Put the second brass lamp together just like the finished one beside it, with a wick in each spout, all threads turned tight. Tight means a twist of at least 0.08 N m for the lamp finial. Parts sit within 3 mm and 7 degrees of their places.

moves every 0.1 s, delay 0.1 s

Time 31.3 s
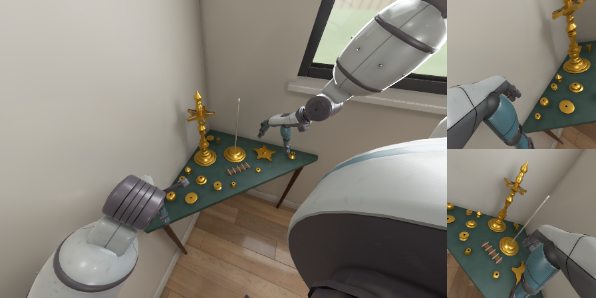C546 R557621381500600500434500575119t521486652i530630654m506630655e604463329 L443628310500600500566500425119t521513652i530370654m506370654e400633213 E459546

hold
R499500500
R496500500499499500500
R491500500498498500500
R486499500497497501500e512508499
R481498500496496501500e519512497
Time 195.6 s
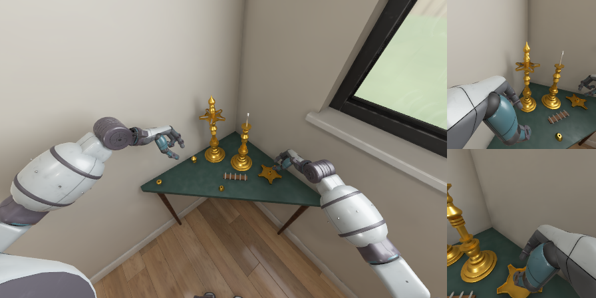C548 R572676378448583520535500594018t522531653i523584655m509554592e623637232 L451628363547588492483501401026t522474653i522410655m509445592e351609253 E506548

R503522497500501499500i500501500
R499512500
Rt500499500
R500500500
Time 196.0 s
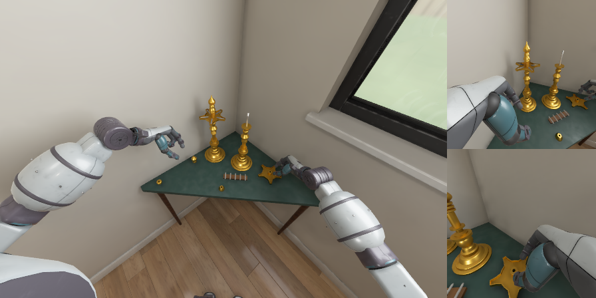C548 R574683377449583520536500593018t522531653i523585655m509554593e623638230 L451628363547588492483501401026t522474653i522410655m509445592e352609253 E506548

hold
hold
hold
R497507502
R494515503
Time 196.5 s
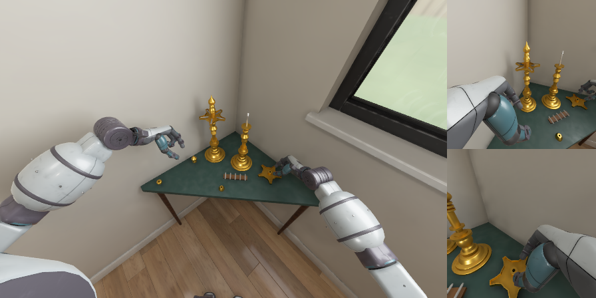C548 R574683377449583520536500593019t522530653i523586655m509554593e622638230 L451628363547588492483501401026t522474653i522410655m509445592e351609253 E506548

R491521504
R490521505
R491518504
R494511502
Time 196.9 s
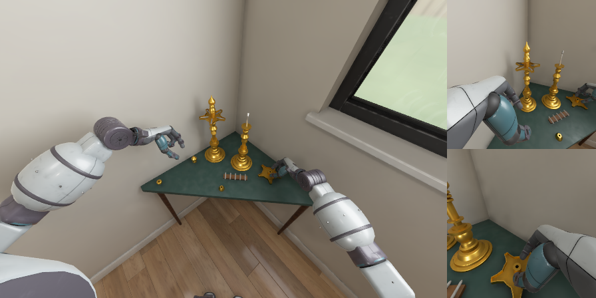C548 R571691379449583520536500593019t522530653i523586655m509554593e618641231 L451628363547588492483501401026t522474653i522410655m509445592e352609253 E506548

R497505501
hold
R500500500
Rt500501500i500498500
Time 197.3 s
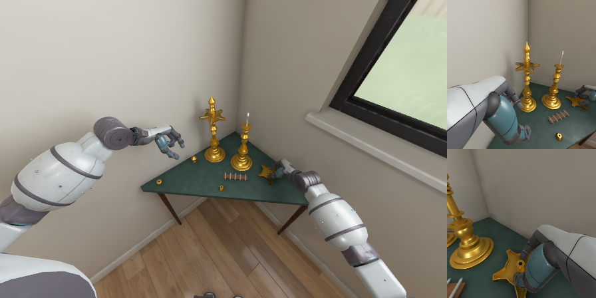C548 R569694379449583520536500593019t522530653i523586655m509554593e616642232 L451628363547588492483501401026t522474653i522410655m509445592e352609253 E506548

Rt500505500i500495500
Ri500495500
Rt500504500i501495500
Rt500503500i501495500
Rt500503500i501495500
